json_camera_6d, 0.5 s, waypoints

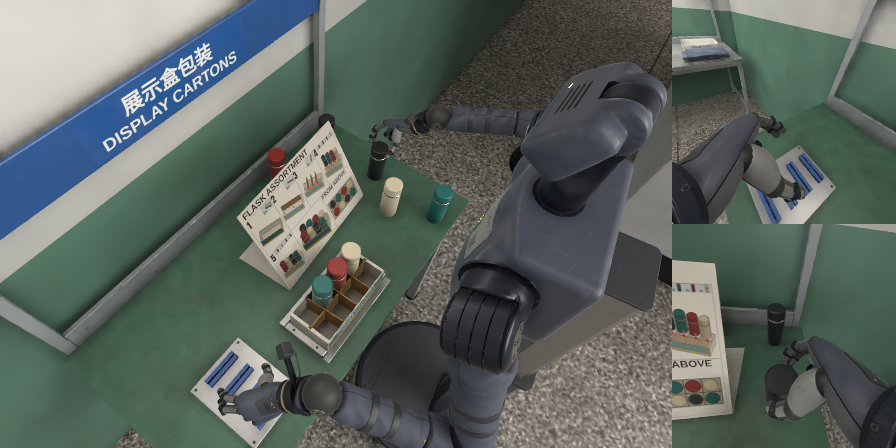R 144 -249 1419, -45 69 57, -55 -72 42, 64, tips 15 6 125, 24 85 125, 6 86 125, -10 40 66, -21 39 60. L -194 334 929, -40 -5 92, 82 -47 33, 86, tips 15 3 124, 24 -97 126, 7 -97 125, -10 -40 66, -22 -39 60. Base. Camera 2024, 4 -53 -85
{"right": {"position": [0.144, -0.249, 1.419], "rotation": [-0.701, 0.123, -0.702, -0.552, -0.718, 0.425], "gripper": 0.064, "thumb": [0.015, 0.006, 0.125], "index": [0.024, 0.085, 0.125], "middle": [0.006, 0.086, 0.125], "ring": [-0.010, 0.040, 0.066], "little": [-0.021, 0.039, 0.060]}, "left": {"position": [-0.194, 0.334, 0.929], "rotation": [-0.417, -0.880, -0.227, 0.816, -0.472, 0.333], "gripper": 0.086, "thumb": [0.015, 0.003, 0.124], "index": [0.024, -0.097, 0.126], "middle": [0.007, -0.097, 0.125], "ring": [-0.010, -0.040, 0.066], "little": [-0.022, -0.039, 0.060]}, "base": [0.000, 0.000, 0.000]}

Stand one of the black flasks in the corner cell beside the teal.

{"right": {"position": [0.144, -0.244, 1.427], "rotation": [-0.701, 0.123, -0.702, -0.551, -0.719, 0.424], "gripper": 0.035, "thumb": [0.016, 0.025, 0.123], "index": [0.023, 0.072, 0.125], "middle": [0.006, 0.072, 0.124], "ring": [-0.010, 0.040, 0.064], "little": [-0.021, 0.039, 0.057]}, "left": {"position": [-0.193, 0.334, 0.930], "rotation": [-0.414, -0.881, -0.229, 0.818, -0.471, 0.330], "gripper": 0.085, "thumb": [0.015, 0.003, 0.124], "index": [0.024, -0.097, 0.125], "middle": [0.007, -0.097, 0.125], "ring": [-0.010, -0.040, 0.066], "little": [-0.021, -0.040, 0.059]}, "base": [0.000, 0.000, -0.001]}
